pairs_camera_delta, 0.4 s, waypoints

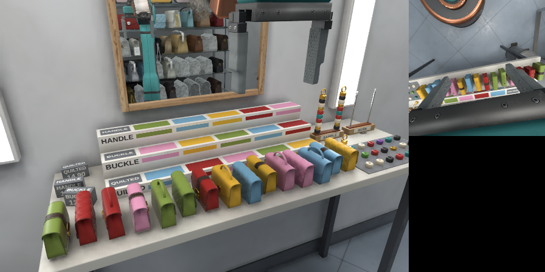R 99 -78 378, 1 92 40, -91 17 -37, 110. Base. Camera 436, -1 -92 -40

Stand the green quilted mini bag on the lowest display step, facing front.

position x=-2 y=+0 z=+5 rotation rx=-0.2 ry=+0.0 rz=-0.1 | base forward=+77 left=+0 turn_left=+0.1
